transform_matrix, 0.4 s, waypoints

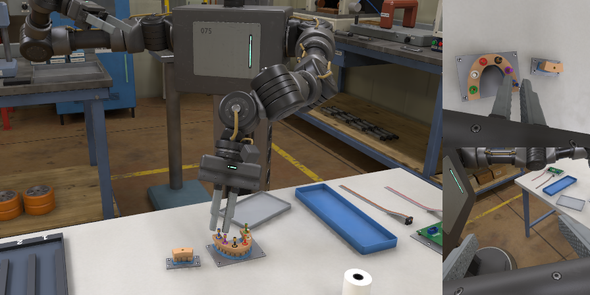R 378 -227 340, -8 90 -42, 99 13 10, 110. L 793 177 52, 47 -5 -88, 30 -93 21, 12. Camera 1464 377 480, -89 -26 -37, -28 96 0
right matrix: -0.148 0.986 -0.077 0.378 0.405 0.131 0.905 -0.227 0.902 0.103 -0.419 0.340; gripper: 0.110
left matrix: 0.833 0.297 0.466 0.793 0.360 -0.931 -0.050 0.177 0.419 0.210 -0.883 0.052; gripper: 0.012

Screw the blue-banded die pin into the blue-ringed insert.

right matrix: -0.148 0.986 -0.077 0.379 0.405 0.132 0.905 -0.226 0.902 0.103 -0.419 0.340
left matrix: 0.747 0.475 0.466 0.794 0.560 -0.827 -0.055 0.177 0.359 0.302 -0.883 0.051; gripper: 0.006
